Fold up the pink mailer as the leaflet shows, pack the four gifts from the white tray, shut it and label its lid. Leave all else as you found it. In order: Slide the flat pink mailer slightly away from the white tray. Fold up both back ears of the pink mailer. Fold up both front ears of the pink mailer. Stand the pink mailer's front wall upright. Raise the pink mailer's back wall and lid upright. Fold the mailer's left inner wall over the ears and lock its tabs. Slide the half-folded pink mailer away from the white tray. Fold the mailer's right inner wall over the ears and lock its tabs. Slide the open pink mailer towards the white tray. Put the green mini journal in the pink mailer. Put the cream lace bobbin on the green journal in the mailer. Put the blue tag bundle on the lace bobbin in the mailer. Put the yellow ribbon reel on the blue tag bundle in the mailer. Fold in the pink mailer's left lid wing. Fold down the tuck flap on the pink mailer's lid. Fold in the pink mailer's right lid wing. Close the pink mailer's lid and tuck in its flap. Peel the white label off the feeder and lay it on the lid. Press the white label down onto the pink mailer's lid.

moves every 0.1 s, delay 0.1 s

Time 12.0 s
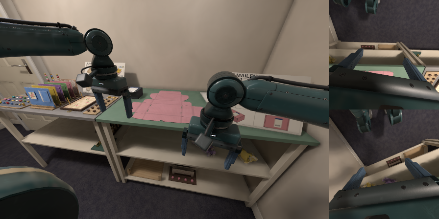C530 R529570307500600500408500538110e597523277 L455548339500600501407500538110e395495294 E521530

hold
R500499500 L500499500
R500495500e500495500 L500495500e500495500
R500489500e500489500 L500489500e500488500
R500484500e500483500 L500484500e500483500
R500480500e500480500 L500480500e500481500
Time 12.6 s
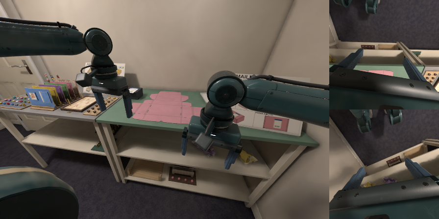C530 R529570307500600500408500538110e597523277 L455548339500600501407500538110e395495293 E521530

R500476500e500478500 L500476500e501479500
R500475500e499478500 L500475500e501478499
R500479500e500480500 L500478500e500479499
R500481500e500480500 L500481500e500480500
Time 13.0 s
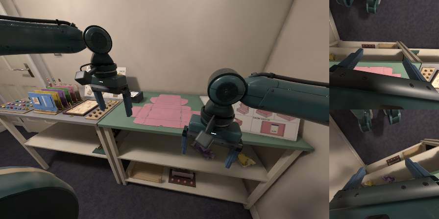C530 R529568307500600500408500538110e597522277 L455547339500600501407500538110e395495293 E521530

R500481500e500480500 L500481500e500481500
R500481500e500481500 L500482500e500482500
R500482500e500482500 L500482500e500482500
R500482500e500482500 L500483500e500482500
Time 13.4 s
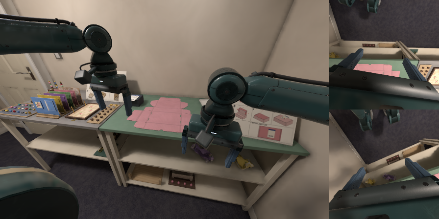C530 R529568307500600500408500538110e597522277 L455546339500600501407500538110e395495293 E521530

R500483500e500482500 L500483500e500482500
R500481500e500482500 L500481500e500481500
R500481500e500481500 L500480500e500481500
R500482500e500482500 L500482500e499482500
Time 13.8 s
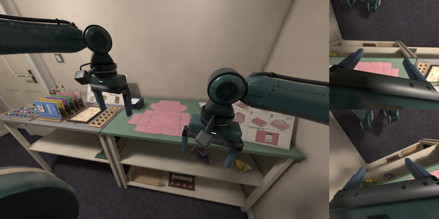C530 R529568307500600500408500538110e597522277 L455547339500600501407500538110e395495293 E521530

R500482500e500482500 L500482500e499482500
R500481500e500481500 L500481500e500481500
R500481500e500481500 L500481500e500481500
R500481500e500481500 L500481500e500481500
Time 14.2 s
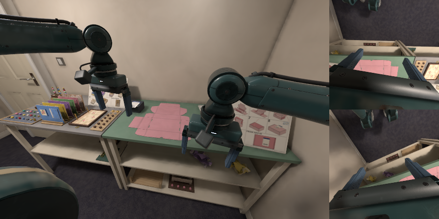C530 R529568307500600500408500538110e597522277 L455546339500600501407500538110e395495293 E521530

R500481500e500481500 L500481500e500481500
R500482500e500481500 L500482500e500481500
R500482500e500481500 L500482500e500481500
R500483500e500482500 L500483500e499482500
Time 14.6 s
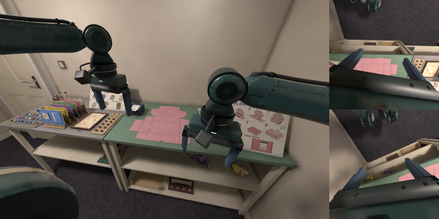C530 R529568307500600500408500538110e597522277 L455547339500600501407500538110e395495293 E521530

R500487500e501484501 L500487500e499483501
R500493500e501490500 L500493500e499489501
hold
hold
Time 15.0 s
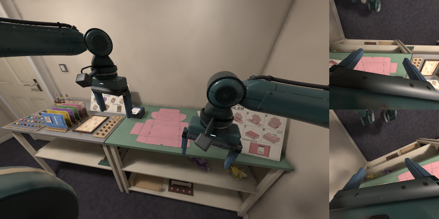C530 R529570307500600500408500538110e597523277 L455549339500600501407500538110e395495294 E521530

hold
hold
hold
R493503526514500506460 L487502527511494496460
R485506552527499512460 L474503554523488493460
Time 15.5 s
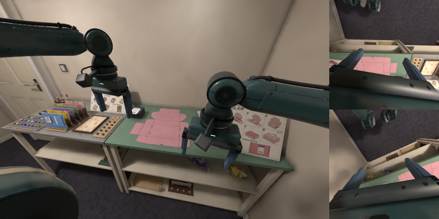C530 R529570307500600500408500538110e597523277 L455548339500600501407500538110e395495294 E521530

R483501558531497513460 L467503562526487492460
R484494556533496512460 L465502562527488492460
R484485550533494511460 L464500560528490493460
R483479544533491510460 L463499559529491494460
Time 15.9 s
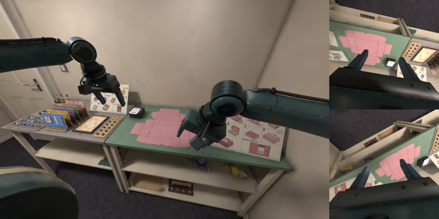C530 R523571330483589542409469528079e600529276 L442550364509592537402501520080e385507291 E521530

R483474537533489509460e509515495 L465500557530494494460
R483470529533488508460e508515495 L471500554531497495460
R482468519532486506460e508518495 L481501547530500497460
R481468510532484504460 L492502541528504498460
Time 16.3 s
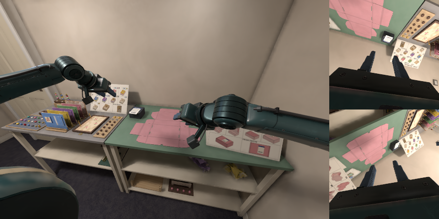C530 R516560347464556574412452493043e603536274 L427549389512566574401505512044e377530290 E521530

R482469501531483502466 L507504534527508499465e503541503
R481471492530483500500 L520505527526512501500e505530504
R480475483530482498500 L537507518524517502500e508534506
R480480477529481496500 L551508510523520503500e514539511
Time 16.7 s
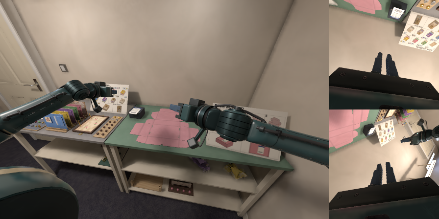C530 R506545347439514578423467446003e606548271 L431551406525528593404498527003e379554293 E521530

R481488470528480494500 L562509501521522504500
R482495465526480493500 L566509493518523505500
R485501466522483492500 L558508488514521505500
R487506469519485492500 L548508486510518504500
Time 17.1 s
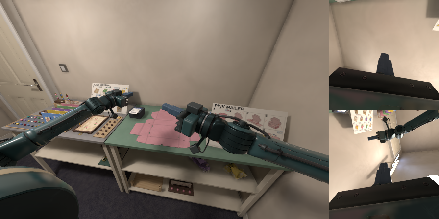C530 R498541335421494561439498421000e608553269 L455555406551506586416482551000e384563297 E521530

R489509471517486492500 L543509485509516504500
R492514471516487490500 L541509483508515505500
R493518470516487489500 L541510481507516506500
R493522468516486488500 L543512477507517506500e509489515
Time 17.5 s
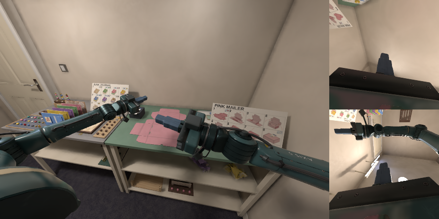C530 R493545322409492540460528413000e610554266 L475559399571498571433468567000e387559303 E521530

R495532465518484484500 L549516471508519507500e513495517
R499542462520482481500 L555520464509522509500e516492520
R504549463520483479500 L553520461510524510500e519492521
R508554467519484476500 L551525458509524511500e521492521
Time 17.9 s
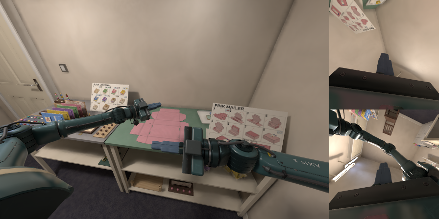C530 R491559306402507516491558419000e612549265 L497564387588499547458452577000e393554311 E521530

R514557473518485474500e498468503 L547528455509524512500e524491522
R520560478517486474500e494466505 L543530453510525514500e525489521
R526560483516487473500e489458508 L538533452510525516500
R532559489516489471500e479451512 L532536452510525517500
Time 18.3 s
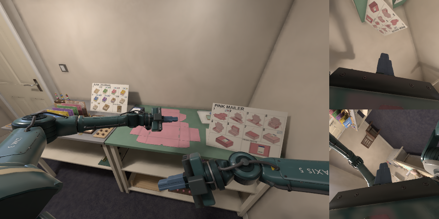C530 R497584293409542500533573441000e612536266 L518577367599512512498436577000e403551320 E521530

R538557495516491469500e467445515 L525540453511526519500
R540550499514493471500e456445517 L517539459511524518500
R529531501509496481500e463461512 L509526474508515512500
R516514502504499490500 L503512488504507507500
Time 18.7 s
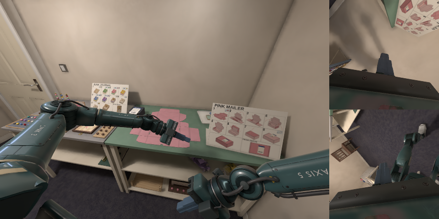C530 R512609290435576502571561464000e599514272 L530593346590539480543430557000e417543329 E521530

R509507501502500494500 L501507494503504504500
R508507501502499494500 L500507495502504504500
R509507501502499494500 L500507495502504504500
R509507501502500495500e489494503 L501507495502503503500
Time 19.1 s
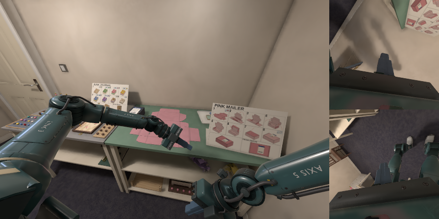C530 R518613291445584505579553469000e590507274 L531598342584547474554431549000e421540331 E521530

R509507501502500495500e494497502 L501507495502503503500
R509506500502499495500e497499501 L501506495503504504500
R509506501502499495500e500501501 L500507495503504504500
R508507502502500495500e503504501 L500507494502504504500
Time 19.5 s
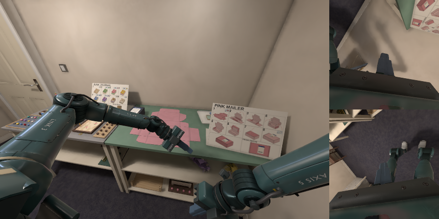C530 R522616291452587507583548471000e587505275 L531601340580553472560433543000e424539332 E521530

R508507503503500494500e508508500 L500507494502504504500
R513508503504500492500e513511498 L500509494503505505500
R531515506507500484500e525522495 L497521489508511512500
R550520510511500474500e532532493 L492533486513517520500
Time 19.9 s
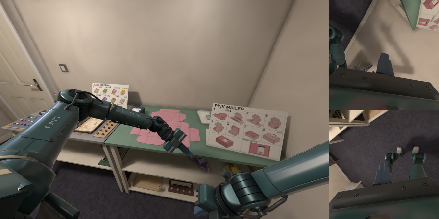C530 R527620292461591511587541473000e591508275 L531605337574559469567435536000e428536333 E521530

R561517512512502469500e528532493 L487536491516518523500e542477503
R559510512512504470500e520527495 L482533499518517524500e538482500
R536503507508503481500e510516498 L478527508519516525500e535486498
R512500502503501493500 L478522515521515525500e533488497
